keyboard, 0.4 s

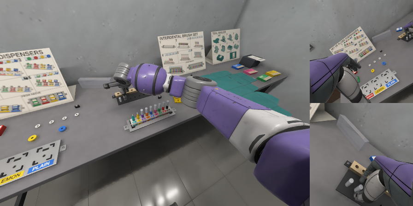R -183 408 471, 0 100 0, -43 0 90, 14, tips 15 26 125, 15 67 125, 7 43 74, -10 40 66. L -439 118 6, 0 100 0, 43 0 -90, 96, tips 15 12 123, 21 -106 124, 4 -106 125, -13 -107 122. Base. Head -25 45. Camera 441, 0 70 71, 100 0 0

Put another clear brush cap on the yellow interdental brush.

R> f4 x3 thumb 0 4 0 index 0 -3 0
